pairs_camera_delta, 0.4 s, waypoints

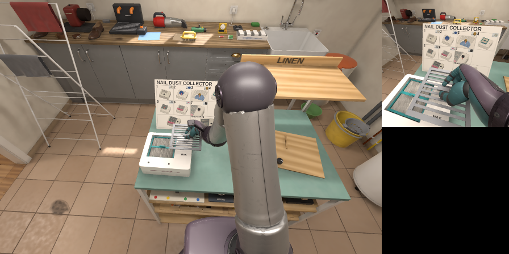R -20 36 846, -59 46 67, 13 -76 64, 7, tips 14 31 124, 16 60 125, 7 45 63, -10 43 57, -22 41 51. Base. Camera 847, 0 -64 -76

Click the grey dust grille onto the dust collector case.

position x=-105 y=+20 z=+17 rotation rx=-0.1 ry=-1.3 rz=-1.4 grip=-7 thumb thumb_x=+2 thumb_y=+11 thumb_z=-3 index index_x=+1 index_y=-10 index_z=-3 middle middle_x=+0 middle_y=+0 middle_z=+0 ring ring_x=+0 ring_y=+0 ring_z=+0 little little_x=+0 little_y=+0 little_z=+0 | base forward=+0 left=+0 turn_left=+0.0
